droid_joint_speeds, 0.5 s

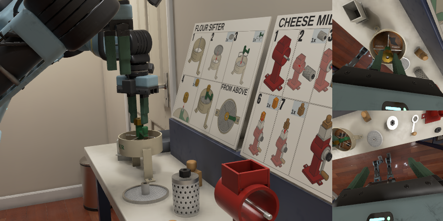R joints 159 39 -89 105 -53 106 -109, 397 -170 323, 0 0 -100, 0 -100 0, 110. L joints 144 21 -104 94 -67 85 -77, 501 72 156, -1 1 -100, 57 -82 -1, 27. Torso joints 382. Base. Camera 207 -1016 388, 32 93 -19, 94 -33 -5

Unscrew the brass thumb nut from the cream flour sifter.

[0.00, 0.00, 0.00, 0.00, 0.00, 0.00, 0.00, 0.00, 0.18, -0.05, -0.24, 0.00, 0.18, -0.18, 1.93, 1.00, 0.000, 0.000, 0.000, 0.000]
